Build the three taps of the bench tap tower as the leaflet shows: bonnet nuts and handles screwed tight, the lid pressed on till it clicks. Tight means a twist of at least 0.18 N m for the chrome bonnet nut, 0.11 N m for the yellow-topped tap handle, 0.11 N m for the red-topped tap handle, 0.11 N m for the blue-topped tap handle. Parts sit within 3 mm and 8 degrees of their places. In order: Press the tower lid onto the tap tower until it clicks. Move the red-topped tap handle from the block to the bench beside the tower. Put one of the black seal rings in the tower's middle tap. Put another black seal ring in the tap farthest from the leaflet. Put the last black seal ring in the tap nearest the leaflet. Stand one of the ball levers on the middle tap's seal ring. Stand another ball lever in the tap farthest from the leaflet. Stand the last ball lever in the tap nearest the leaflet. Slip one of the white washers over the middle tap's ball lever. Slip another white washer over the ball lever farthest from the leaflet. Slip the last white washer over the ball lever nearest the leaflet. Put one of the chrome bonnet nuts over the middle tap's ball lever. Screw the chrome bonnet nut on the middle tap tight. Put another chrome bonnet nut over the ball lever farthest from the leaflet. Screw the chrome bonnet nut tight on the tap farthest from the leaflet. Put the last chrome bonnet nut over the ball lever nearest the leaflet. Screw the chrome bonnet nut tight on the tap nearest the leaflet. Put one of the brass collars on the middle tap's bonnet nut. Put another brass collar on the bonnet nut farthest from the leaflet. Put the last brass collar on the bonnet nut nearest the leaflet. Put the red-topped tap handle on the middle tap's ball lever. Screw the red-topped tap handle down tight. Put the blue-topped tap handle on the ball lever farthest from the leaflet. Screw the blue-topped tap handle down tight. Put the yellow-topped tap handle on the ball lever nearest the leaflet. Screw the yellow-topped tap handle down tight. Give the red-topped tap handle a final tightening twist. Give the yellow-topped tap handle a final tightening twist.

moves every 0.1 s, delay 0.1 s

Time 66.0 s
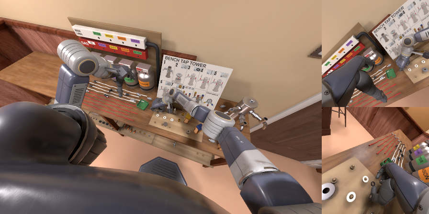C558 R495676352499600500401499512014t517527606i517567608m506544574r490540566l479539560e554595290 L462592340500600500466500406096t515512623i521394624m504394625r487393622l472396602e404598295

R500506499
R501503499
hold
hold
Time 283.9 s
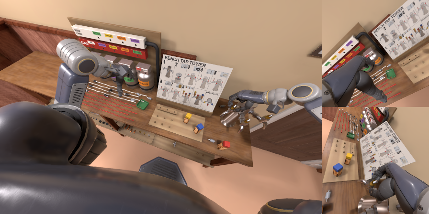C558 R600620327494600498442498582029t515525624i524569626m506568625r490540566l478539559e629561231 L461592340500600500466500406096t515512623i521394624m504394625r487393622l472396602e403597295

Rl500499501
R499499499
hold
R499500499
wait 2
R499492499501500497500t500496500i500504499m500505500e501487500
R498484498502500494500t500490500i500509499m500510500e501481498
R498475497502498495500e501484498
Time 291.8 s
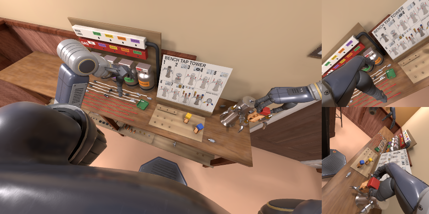C558 R616601310500600500406500534027t515525624i524567625m506567625r490543556l478542551e630553230 L461592340500600500466500406096t515512623i521394624m504394625r487393622l472396602e403597295

R500506499
R500504499500503500500
R500503499500517500500
R500502498500530500500e500498472
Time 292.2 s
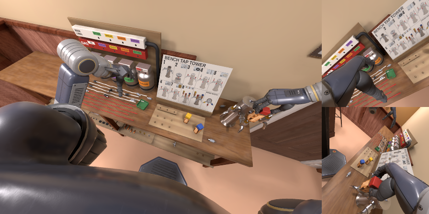C558 R616603310500600500408500539026t515525624i524567625m506567625r490543556l478542551e629555226 L461592340500600500466500406096t515512623i521394624m504394625r487393622l472396602e403597295

R500499498500533501500
R500498498501530501500e497490473
R499499499501518500500
hold
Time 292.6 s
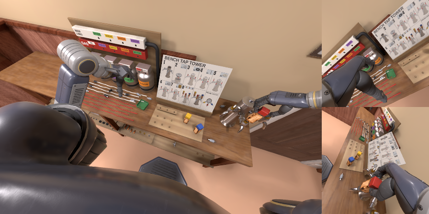C558 R616603310499600500434499575026t515525624i524566625m506566625r490543556l478542551e628550216 L461591340500600500466500406096t515512623i521394624m504394625r487393622l472396602e403597296

hold
hold
R500499499t501518495m500492497
Rt500509498i499496499m500496499
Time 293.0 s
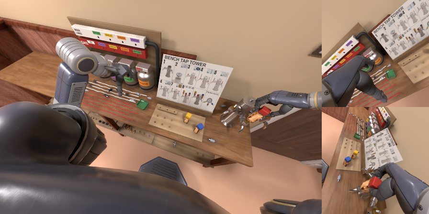C558 R616603310499600500435499576025t515526624i524566625m506566625r490543556l478542551e628550215 L461591340500600500466500406096t515512623i521394624m504394625r487393622l472396602e403597296

Rt500499500i500501500m500501500
Rt501498500i500502500m500502500
Rt501497500i500503500m500503500
Rt500497500i500504500m500503500
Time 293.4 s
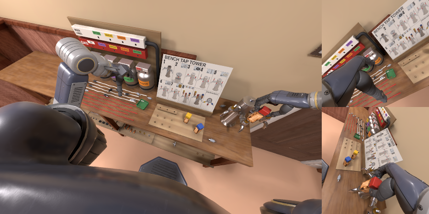C558 R616603310499600501435499576030t515523624i524568625m506568625r490543556l478542551e628550215 L461591340500600500466500406096t515512623i521394624m504394625r487393622l472396602e403597296

Rt500492500i500509500m500509500r500498502l500499502
Ri500508500r500499504l501497503
Ri500506500m500506500r500498507l501498505
hold
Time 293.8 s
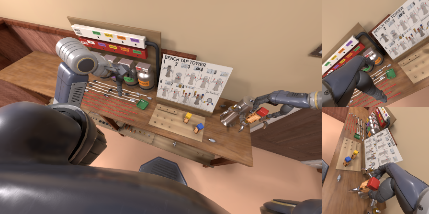C558 R616603310499600501435499576046t515516624i524577625m506577625r490542559l478539554e628550215 L461591340500600500466500406096t515512623i521394624m504394625r487393622l472396602e403597296

Rr500500504l500500502
R493496499r500500502l500500502
R483492500r500500502
R479492503500501499500l500500502
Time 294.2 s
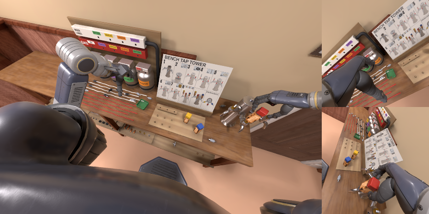C558 R614602310499600501435499576048t515515624i524578625m506578625r490541564l478539557e628549215 L461591340500600500466500406096t515512623i521394624m504394625r487393622l472396602e403597296

R480496505r500500502
R485499510500500500500r500499501
R489499515t501503500l501500501
R495499517t500505500e501496519
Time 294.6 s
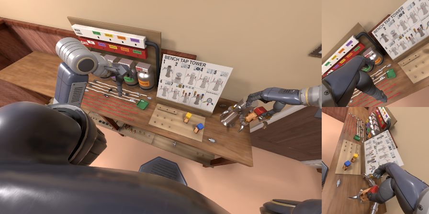C558 R607600314500600500436500577051t516512624i524578625m506578625r490540566l478539559e629548220 L461591340500600500466500406096t515512623i521394624m504394625r487393622l472396602e403597296

R503500518
R511500515t496505500
R517500509t494503500
R519500501t495501500
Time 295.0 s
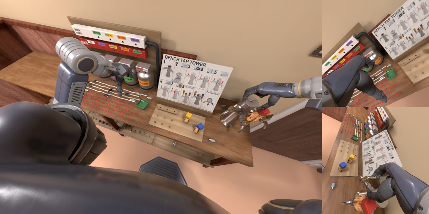C558 R609600321500600500436500577045t518518624i524578625m506578625r490540566l479539560e629548226 L462591340500600500466500406096t515512623i521394624m504394625r487393622l472396602e403596296

R519500492t495498500
R515500486t497496500e500499490
R509500482t499494500
R502500481t500494500
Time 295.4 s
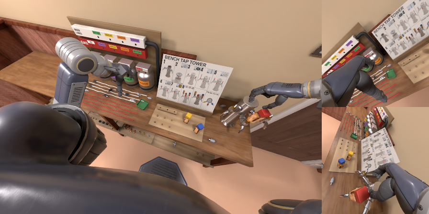C558 R616601317500600500436500577043t512520624i524578625m506578625r490540566l479539560e629549221 L461592340500600500466500406096t515512623i521394624m504394625r487393622l472396602e403597295

R495500482t502494500
R489499486t503496500
R484499490t504497500
R482499497t504499500
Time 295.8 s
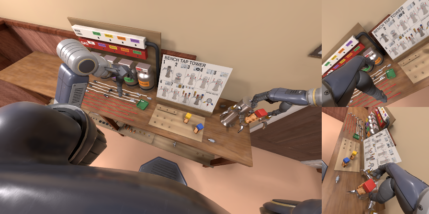C558 R613601311500600501436500577050t512513624i524578625m506578625r490540566l479539560e628550216 L461592340500600500466500406096t515512623i521394624m504394625r487393622l472396602e403597295

R482499504t504502500e500494505
R484499510t504504501
R488499514t503506501
R496499517t501507500
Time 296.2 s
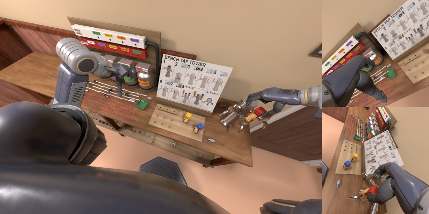C558 R606601314500600500436500577053t517510625i524578625m506578625r490540566l479539560e629547220 L461591340500600500466500406096t515512623i521394624m504394625r487393622l472396602e403597296

R503500518t499507500
R510500515t496506499
R517500509t494504500
R519500501t495500500e500500503
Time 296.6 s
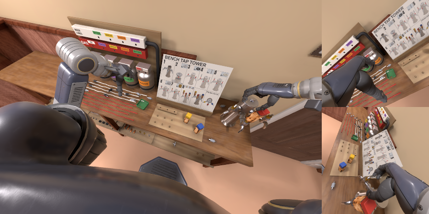C558 R609601321500600500436500577044t519519624i524578625m506578625r490540566l479539560e629549226 L462591340500600500466500406096t515512623i521394624m504394625r487393622l472396602e403597296

R519500493t495497500
R515500486t496495500
R509500481t498493500
R502500481t499493500
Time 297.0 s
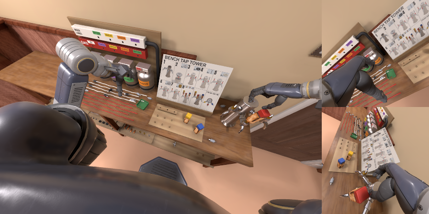C558 R616601317500600500436499577043t513520624i524578625m506578625r490540566l479539560e629550221 L461591340500600500466500406096t515512623i521394624m504394625r487393622l472396602e403597296

R495500482t501494500
R489500485t502496500
R484499490t504498500e499496493
R482499497e500495500
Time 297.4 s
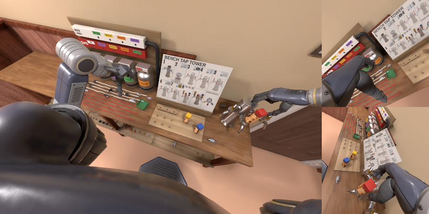C558 R613601311500600500436500577051t512512624i524578625m506578625r490540566l479539560e628549216 L461591340500600500466500406096t515512623i521394624m504394625r487393622l472396602e403597296

R483500503t502502501e500494504
R486500510t501503500e501497511
R490499515
R496499517
